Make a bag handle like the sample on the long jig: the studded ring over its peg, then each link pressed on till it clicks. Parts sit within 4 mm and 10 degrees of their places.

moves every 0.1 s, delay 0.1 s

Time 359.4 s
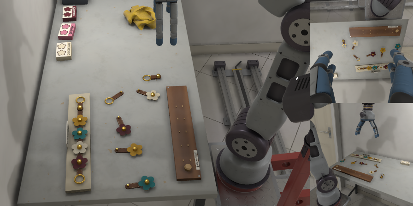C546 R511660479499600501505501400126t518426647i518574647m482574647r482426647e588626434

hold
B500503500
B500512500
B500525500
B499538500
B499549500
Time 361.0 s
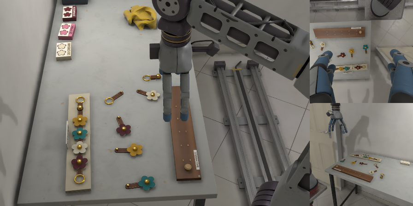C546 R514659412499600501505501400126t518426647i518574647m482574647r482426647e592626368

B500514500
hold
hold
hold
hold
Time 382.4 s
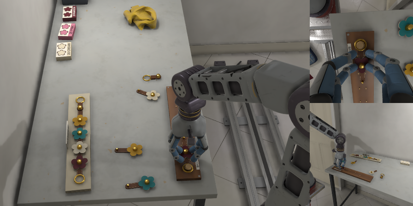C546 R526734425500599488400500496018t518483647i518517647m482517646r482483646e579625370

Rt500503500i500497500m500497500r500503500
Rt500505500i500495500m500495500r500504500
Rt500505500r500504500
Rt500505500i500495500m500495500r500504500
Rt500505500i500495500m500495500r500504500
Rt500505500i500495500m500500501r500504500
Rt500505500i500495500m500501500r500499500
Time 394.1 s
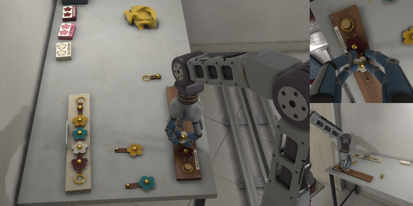C546 R524732439497599488403500524018t518483647i518517647m482517647r482484647e573626378

hold
hold
R500502501
R501504501
R501504500
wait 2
Rt500504500i500497500m500496500r500504500
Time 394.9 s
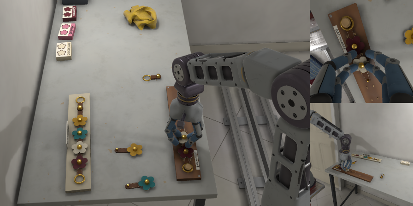C546 R525733439497599489403500524018t518483647i518517647m482517647r482484647e573626379

Rt500506500i500495500m500495500r500505500
Rm500495500r500505500
Rt500506500i500495500m500495500r500505500
Rt500506500i500495500m500495500r500501500
Rt500506500i500495500m500499500
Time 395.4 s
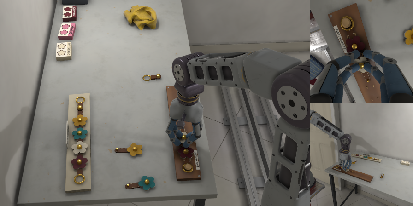C546 R525733439497599489403500524005t518491647i518512647m482512647r482488647e573626379

Ri500495500
Ri500495500
Rt500504498i500495498m500493498r500507498
Rt500506497i500492496m500489496r500510496
Rt500504498i500496497m500493498r500507498
Rr500506498
Rm500494498
R500500500
R500498500
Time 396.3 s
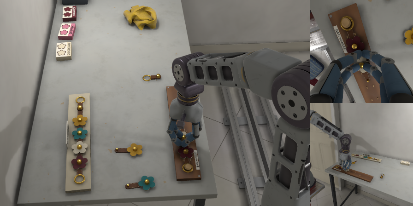C546 R525733439497599489403500524000t518495647i518508646m482511647r482488647e573626379

Rt500502498i500496498
R500498500
hold
hold
hold
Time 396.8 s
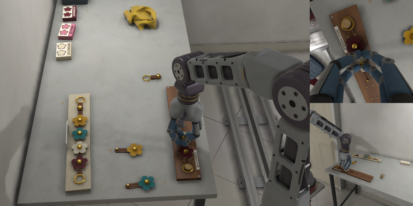C546 R525732439497599488403500524000t518495646i518508646m482509646r482491646e573626378

Rt500501499i500498499m500498499r500502499
Rt500496500i500503500m500502500r500498500
Rt500490501i500508501m500507501r500493501
Rt500489501i500509501m500509501r500492501
Rm500508501r500492501
Rt500497500m500504500r500496500
hold
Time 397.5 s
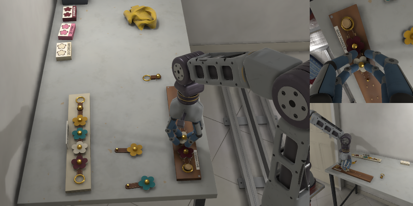C546 R525733439497599488403500524016t518484647i518516647m482516647r482484647e573626378

hold
hold
R500499501
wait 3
R500502499
R501504498
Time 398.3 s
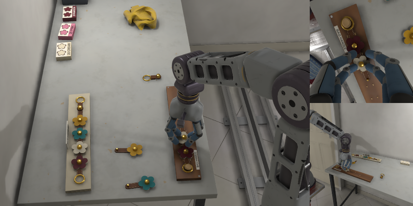C546 R525732440497599488403500524018t518483647i518517647m482517646r482483646e573626379

R501504498
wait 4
R500501500
hold
hold
Rt500504500i500496500m500497500r500503500
Rt500505500i500494500m500496500r500504500
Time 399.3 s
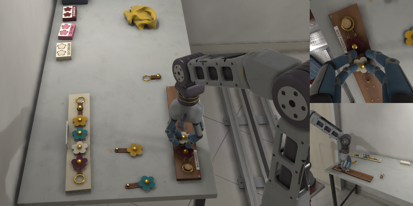C546 R525734439497599489403500524018t518483647i518517647m482517646r482483646e573626378

Rt500505500r500504500
Rt500505500i500494500m500496500r500504500
Rt500505500i500494499m500496500r500504500
Rt500505500i500494499m500496500r500504500
Rt500505500i500495500m500501500r500504500
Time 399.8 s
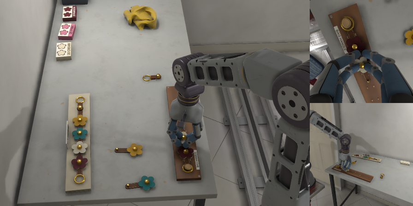C546 R525733439497599489403500524001t518492647i518508647m482513647r482488646e573626378

Rt500502499i500497499m500496499r500504499
Rt500504497i500493496m500491496r500508496
Rt500501498i500496497m500494498r500504498
Ri500497498m500495498
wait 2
R500499499
R500497500
hold
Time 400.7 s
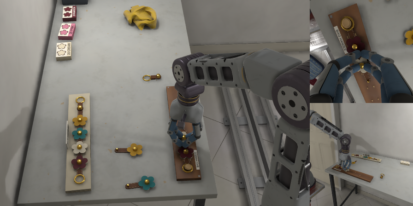C546 R525733439497599488403500524000t518493646i518506646m482512646r482489646e573626378

hold
Rt500502499
hold
hold
R500500500
R500499500
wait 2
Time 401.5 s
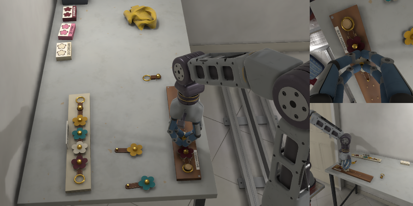C546 R525732439497599488403500524000t518493646i518506646m482509645r482492645e574626378

Rm500499500
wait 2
Rt500499500i500501500m500501500r500498500
R500499500t500494501i500507501m500505501r500494501
R500495500t500491501i500510501m500508502r500491502
R500491499500501500500i500509501
R495488494500505500500
R488486486500512499500i500503500m500502500r500498500
R478490474501523499500
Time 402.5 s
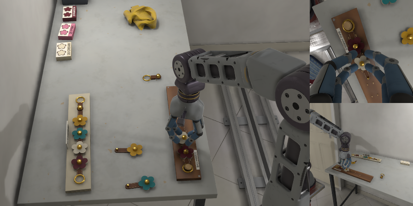C546 R524729438497599488404500527016t518484647i518516647m482516647r482484647e575625376

R469495464502532499500
R464499458502537499500
R462500457502540499500
R462501457501541498500
R463502459501540498500
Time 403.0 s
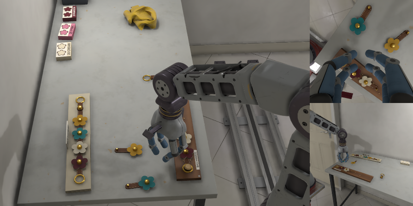C546 R509727420494600495432500573017t518483647i518517647m482517647r482483647e579625369

R468507465500535499500
R476511472500528500500
R486512483500517500500
R494509493500507500500
R498505498
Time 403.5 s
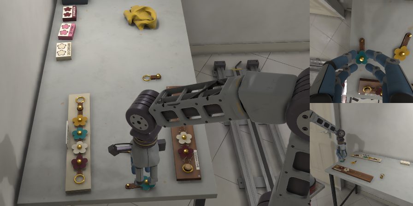C546 R495730404494600499480500598017t518483647i518517647m482517647r482483647e575625371

hold
hold
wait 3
R500500501
hold
R500500501500501500500
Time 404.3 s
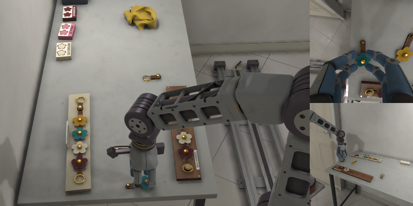C546 R494731404494600499481500598017t518483647i518517647m482517647r482483647e574625371

hold
hold
R499507501
R498513502
R498514501
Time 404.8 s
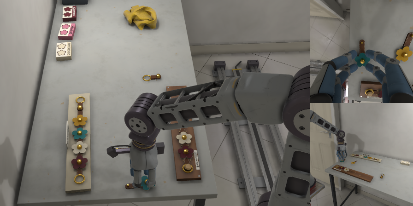C546 R494732404494600499482500598017t518483647i518517647m482517647r482483647e574625371

R499510500
R500505500
hold
hold
hold
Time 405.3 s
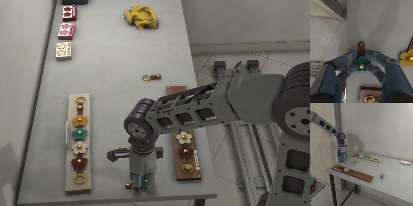C546 R494737404494600499482500598017t518483647i518517647m482517647r482483647e571625372

Rt500504500i500497500m500496500r500503500
Rt500505500i500495500m500495500r500505500
Rt500505500m500495500
Rt500505500i500495500m500495500r500505500
Rt500505500i500495500m500495500r500505500
Rt500505500i500495500m500499500r500501500
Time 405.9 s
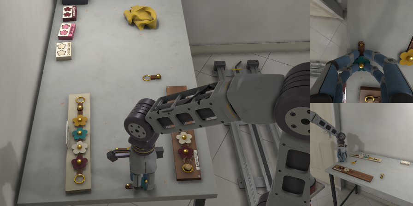C546 R494737404494600499482500598007t518489647i518512647m482513647r482487647e571625372

Rt500505500i500495500r500500499
Ri500495500m500500499
Rt500503499i500496498m500493498r500507498
Rt500505497i500492496m500488496r500512497
Rt500503498i500496497m500492498r500508498
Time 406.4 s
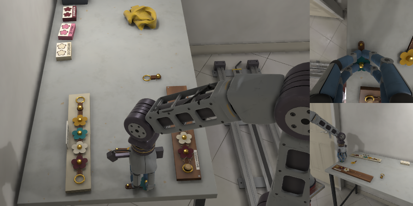C546 R494737404494600499482500598000t518494647i518507647m482511647r482488647e571625372

Rt500502498
hold
R500498500
R500493500
R501485504500503500500
R504479512500509500500
R511479525500520500500
